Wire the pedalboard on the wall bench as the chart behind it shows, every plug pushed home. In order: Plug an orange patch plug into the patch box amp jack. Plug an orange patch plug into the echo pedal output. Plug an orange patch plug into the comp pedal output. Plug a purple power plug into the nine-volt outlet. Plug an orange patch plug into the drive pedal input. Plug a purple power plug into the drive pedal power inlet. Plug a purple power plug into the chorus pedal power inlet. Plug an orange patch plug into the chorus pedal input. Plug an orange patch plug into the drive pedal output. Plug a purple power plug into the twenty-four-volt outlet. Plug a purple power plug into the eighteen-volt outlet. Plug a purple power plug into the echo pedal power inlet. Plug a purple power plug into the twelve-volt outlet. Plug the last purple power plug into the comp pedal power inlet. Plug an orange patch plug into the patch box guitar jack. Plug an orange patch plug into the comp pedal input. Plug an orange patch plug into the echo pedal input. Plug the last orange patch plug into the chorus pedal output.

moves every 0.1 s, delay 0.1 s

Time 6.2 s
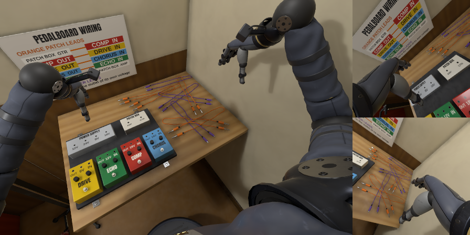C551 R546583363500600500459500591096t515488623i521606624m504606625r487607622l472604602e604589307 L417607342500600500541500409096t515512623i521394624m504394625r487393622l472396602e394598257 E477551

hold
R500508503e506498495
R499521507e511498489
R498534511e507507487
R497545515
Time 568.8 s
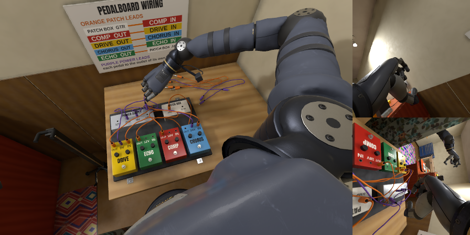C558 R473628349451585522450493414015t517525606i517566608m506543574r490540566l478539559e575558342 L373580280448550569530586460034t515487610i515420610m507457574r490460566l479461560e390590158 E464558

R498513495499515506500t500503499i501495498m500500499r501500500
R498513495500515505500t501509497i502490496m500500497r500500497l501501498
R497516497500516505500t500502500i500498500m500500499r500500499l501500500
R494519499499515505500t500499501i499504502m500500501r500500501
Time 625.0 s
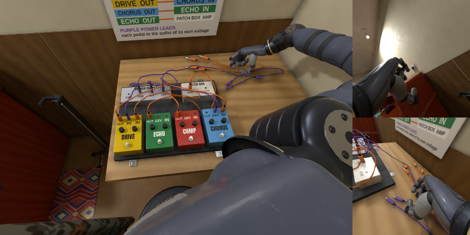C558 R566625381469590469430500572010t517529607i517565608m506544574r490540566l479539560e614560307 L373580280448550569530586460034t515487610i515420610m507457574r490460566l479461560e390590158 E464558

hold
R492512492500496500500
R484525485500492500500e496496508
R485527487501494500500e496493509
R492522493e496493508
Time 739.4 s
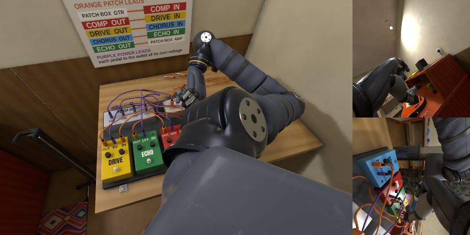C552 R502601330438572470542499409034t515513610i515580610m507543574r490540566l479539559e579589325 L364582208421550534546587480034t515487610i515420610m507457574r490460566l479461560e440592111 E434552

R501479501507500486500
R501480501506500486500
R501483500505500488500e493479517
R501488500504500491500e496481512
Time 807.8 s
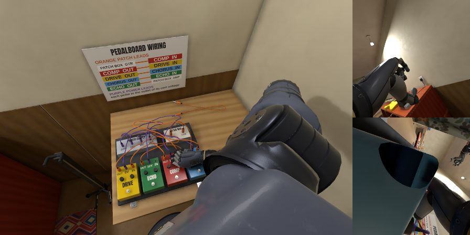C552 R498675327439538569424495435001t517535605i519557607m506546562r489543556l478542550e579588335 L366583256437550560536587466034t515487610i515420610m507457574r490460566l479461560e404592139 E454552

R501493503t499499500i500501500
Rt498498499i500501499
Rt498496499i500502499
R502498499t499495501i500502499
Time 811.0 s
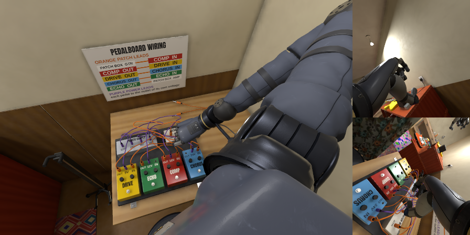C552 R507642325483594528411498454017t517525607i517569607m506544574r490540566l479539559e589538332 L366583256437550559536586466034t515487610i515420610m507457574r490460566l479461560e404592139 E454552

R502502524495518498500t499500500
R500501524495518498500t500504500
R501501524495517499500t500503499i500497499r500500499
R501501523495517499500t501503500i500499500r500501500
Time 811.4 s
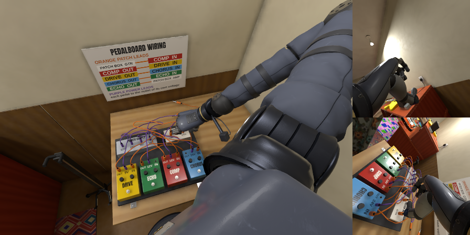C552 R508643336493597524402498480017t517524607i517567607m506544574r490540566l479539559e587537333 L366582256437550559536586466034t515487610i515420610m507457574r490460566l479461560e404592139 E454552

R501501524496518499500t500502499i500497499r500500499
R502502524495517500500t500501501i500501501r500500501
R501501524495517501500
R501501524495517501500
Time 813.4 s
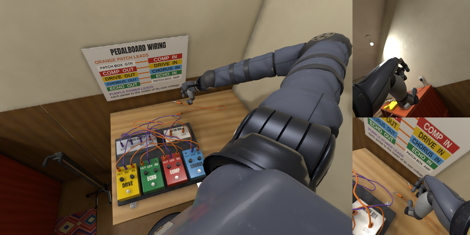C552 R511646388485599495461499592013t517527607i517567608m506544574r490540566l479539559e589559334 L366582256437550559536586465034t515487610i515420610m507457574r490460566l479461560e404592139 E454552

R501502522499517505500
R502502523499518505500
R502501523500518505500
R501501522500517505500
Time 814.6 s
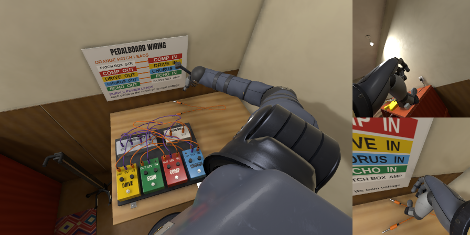C552 R511652416465593514536500593013t517527607i517567608m506544574r490540566l479539559e577594331 L366582256437550559536586465034t515487610i515420610m507457574r490460566l479461560e404592139 E454552

R500549504502514504500
R500550501502512503500e474529490
R500542499502509502500e478521492
R500530499502506501500
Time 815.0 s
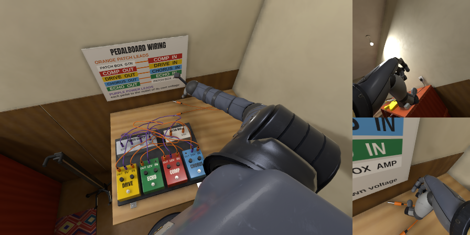C552 R511674419463590524556501583013t517527607i517567608m506544574r490540566l479539559e564610326 L366582256437550559536586465034t515487610i515420610m507457574r490460566l479461560e404592139 E454552

R500516500
hold
hold
hold
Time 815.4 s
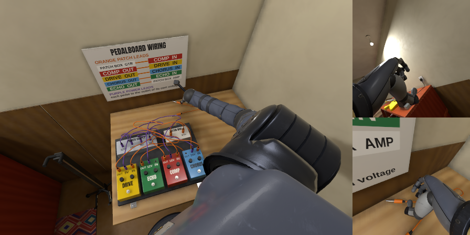C552 R511680419464589527559500581013t517527607i517567608m506544574r490540566l479539559e561613326 L366583256437550559536586466034t515487610i515420610m507457574r490460566l479461560e404592139 E454552

hold
hold
R501500499
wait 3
R490513505500494500500
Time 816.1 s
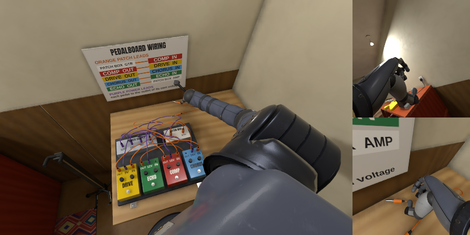C552 R512680419464589527559500581013t517527607i517567608m506544574r490540566l479539559e562613325 L366583256437550559536586466034t515487610i515420610m507457574r490460566l479461560e404592139 E454552

R481525510500489501500
R482527508500491501500
R489522505
R493515502
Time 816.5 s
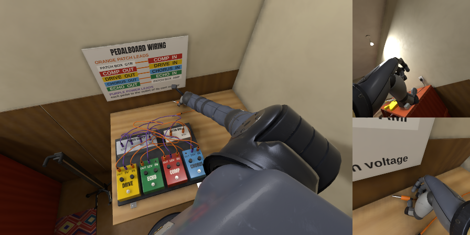C552 R505690422460589522549501587013t517527607i517567608m506544574r490540566l479539559e551615327 L366583256437550559537586465034t515487610i515420610m507457574r490460566l479461560e404592138 E454552

R496509500
R498505500
R500504500
hold
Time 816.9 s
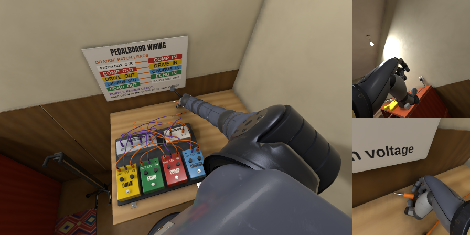C552 R504693423460589522549500587013t517527607i517567608m506544574r490540566l479539559e547616327 L366583256437550559536587466034t515487610i515420610m507457574r490460566l479461560e404592139 E454552

hold
Rt500500499
Rt500504500i500496500
Rt500505500i500495500
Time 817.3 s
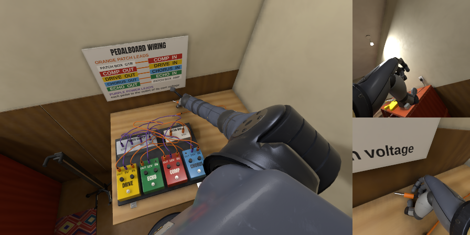C552 R504693423460589522549500587013t517528606i518566608m506544574r490540566l479539559e547616327 L366583256437550559536587466034t515487610i515420610m507457574r490460566l479461560e404592139 E454552

hold
Ri501495500
Rt500502500i501495500
Ri501495500
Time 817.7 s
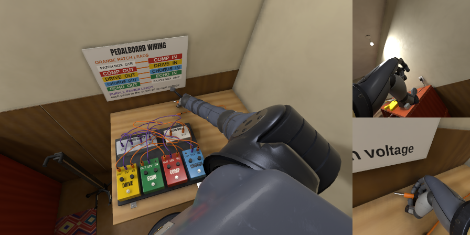C552 R504693423460589522549500587006t518532607i518561608m506544574r490540566l479539559e547616328 L366583256437550559536587466034t515487610i515420610m507457574r490460566l479461560e404592139 E454552

Rt500503500i500495500
Rt500501499i500498499r500500499
Rt500504498i500495498m500500497r500500497l500500498
Rt500505497i501495497l501500497
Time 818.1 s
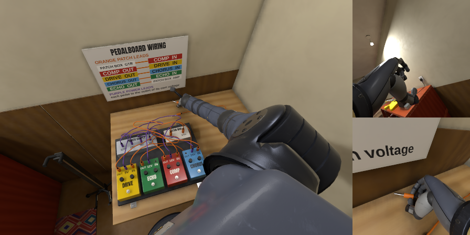C552 R504693423460589522549500587004t518532607i518558608m506544574r490540566l479539559e547616327 L366583256437550559536587466034t515487610i515420610m507457574r490460566l479461560e404592139 E454552

Rt500505498m500500497r500500497
Ri501495498m500500497r500500497l501501497
Rm500500497r500500497
hold
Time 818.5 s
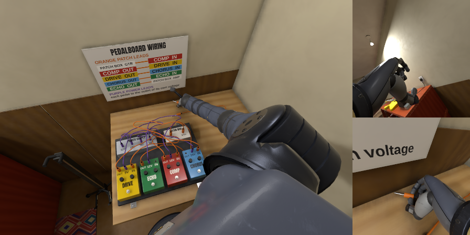C552 R504693423460589522549500587003t518533606i519558608m507544569r490540561l479540555e547616327 L366583256437550559536587466034t515487610i515420610m507457574r490460566l479461560e404592139 E454552

Rm500500497r500500497l500500498
Rt500506497i501493497m500500497l500500498
R499498499t501512493i502487493m500500497r500501498l500501498
R500494499500500499500t502519489i504482488m500501498
R501484500t502518489i502483489m500501498r500501498l500501499
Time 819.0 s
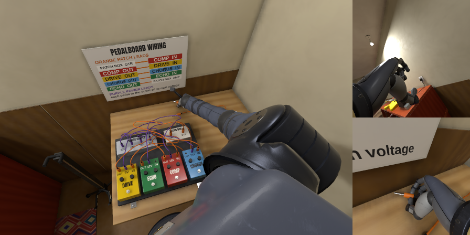C552 R504692422461589522549500587002t517534606i523556607m507544565r490541558l479541553e548616327 L366583256437550559536586465034t515487610i515420610m507457574r490460566l479461560e404592139 E454552

R503476499t502515492i499487493m500501497l500501498
R505470499t502510495i500491496r500501498e525490503
R505471498t502511494e524488503
R503481499t502513493i502488494r499501499
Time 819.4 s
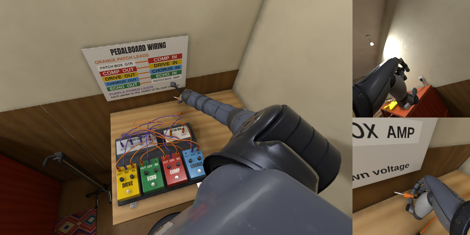C552 R505682422461589523550499587002t518534607i519556608m507545563r490542557l478542551e555613328 L366583256437550559536587466034t515487610i515420610m507457574r490460566l479461560e404592139 E454552

Ri503489494r499501499
Rt501511494i501491495
Rr500501499
Rt504510494r500501500
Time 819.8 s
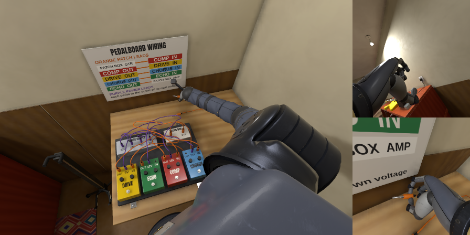C552 R506679422461589522550500587002t516534607i523556608m507545562r490542556l478542551e559611328 L366583256437550559536586465034t515487610i515420610m507457574r490460566l479461560e404592139 E454552

hold
hold
hold
R498488493499496498500
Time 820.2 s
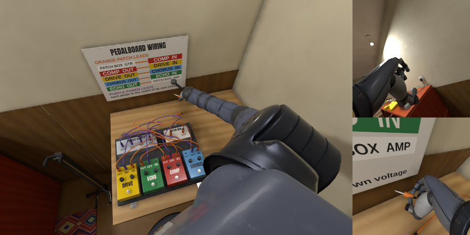C552 R506679422461589522550500587002t519534606i519556608m507545562r490543556l478542551e559611328 L366583256437550559536586466034t515487610i515420610m507457574r490460566l479461560e404592139 E454552

R496475486498492495500
R494463480498489492500t500511494i502490495
R492457475497486491500t500513493i502488494
R492454473497485490500t501515491i503487492
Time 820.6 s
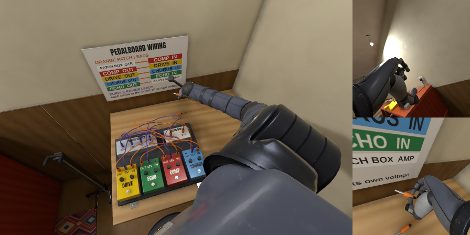C552 R503665413468593514535498593002t519534606i520557608m507545562r490543556l478542551e569604330 L366583256437550559536587466034t515487610i515420610m507457574r490460566l479461560e404592139 E454552

R492455473497484489500t502517490i502484490e522467511
R491458474496484489500t502519488i500483488e516467512
R491462474497484490500t503521487i504482487
R491471474498484490500i504482488
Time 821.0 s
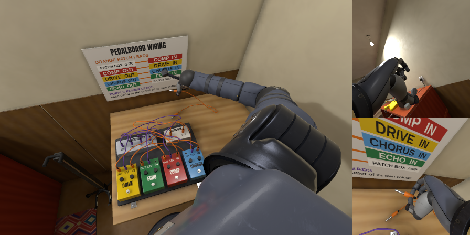C552 R500647401480598505513497599002t519534606i519556608m507545562r490543556l478542551e577591334 L366583256437550559536587466034t515487610i515420610m507457574r490460566l479461560e404592139 E454552

R492482474499484489500
R492491476500485489500
R492497477501485489500t502518489i504483489
R491499477502485489500t501517491i503485491
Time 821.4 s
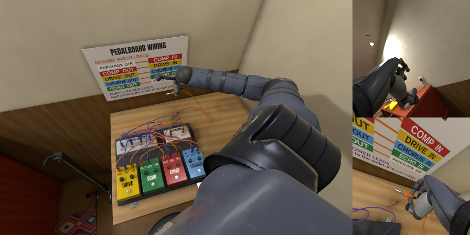C552 R498642392494600503492497600001t519535606i519556608m507545562r490543556l478542551e578587335 L366583256437550559536587466034t515487610i515420610m507457574r490460566l479461560e404592139 E454552

R492500477502485490500t501512494i502489494m500500499r500501499
R492500476501485490500t501509495i502491495
R492499476502484490500
R492500476504485490500i502491495m500500501
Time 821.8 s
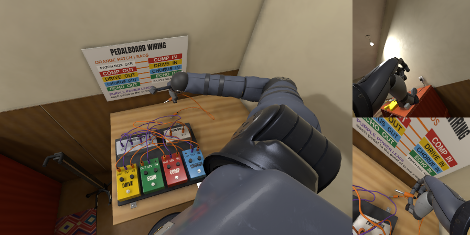C552 R494642380511599507466497594002t519534606i519557608m507545561r490544555l478542550e577587336 L366583256437550559536586466034t515487610i515420610m507457574r490460566l479461560e404592139 E454552

R492500476505485490500
R492500476505485491500
R492500477506485491500
R492500476506485491500
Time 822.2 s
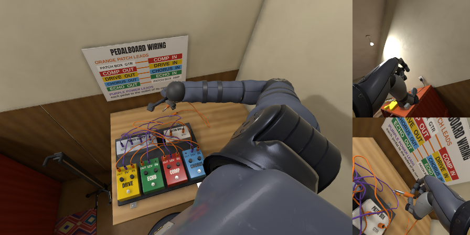C552 R492642371521596518448496585002t519534606i519557608m507545563r490544555l478542550e576588336 L366583256437550559536586465034t515487610i515420610m507457574r490460566l479461560e404592139 E454552

R492500476506485492500
R492500476506485492500
R492500476507485492500
R492500476508485493500
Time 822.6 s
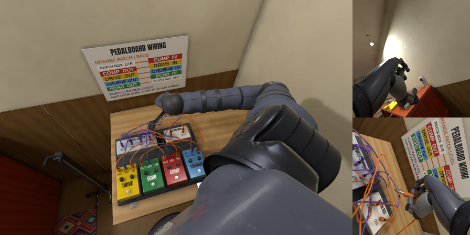C552 R489641361527591533429496570002t519534606i519557608m507545563r490544555l478542550e574591335 L366583256437550559536586466034t515487610i515420610m507457574r490460566l479461560e404592139 E454552

R493500476508485494500
R493500476509485495500
R492500475509485495500
R492500475509485495500
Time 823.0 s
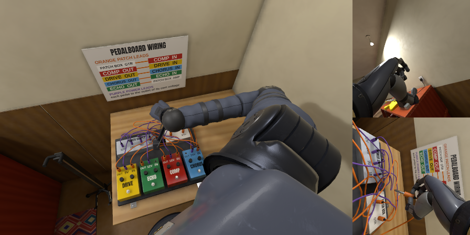C552 R485641350524582553413494549002t519534606i519557608m507545563r490544555l478542550e572596334 L366583256437550559536586466034t515487610i515420610m507457574r490460566l479461560e404592139 E454552

R493500476510485495500
R493501476510485496500
R493501476510485496500e498506497
R493500476510485497500e498505497
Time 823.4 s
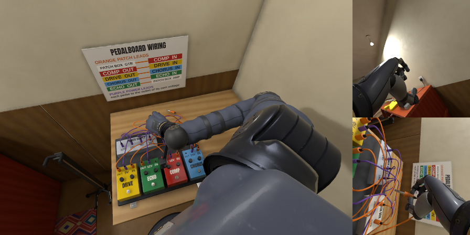C552 R482641341516572567405494529002t519534606i519557608m507545563r490544555l478542550e572599332 L366583256437550559536586466034t515487610i515420610m507457574r490460566l479461560e404592139 E454552

R493500476510485499500e500505496
R493501476510485500500
R493500476511485500500
R494500476511485500500
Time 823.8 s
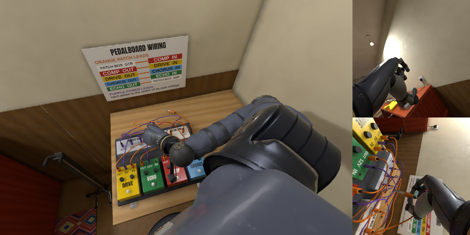C552 R478640331501560580400493506002t519534606i519557608m507545563r490544555l478542550e572601330 L366583256437550559537586466034t515487610i515420610m507457574r490460566l479461560e404592139 E454552

R494502477510485500500
R494511479510485500500
R494521482511486501500
R497536489509487501500
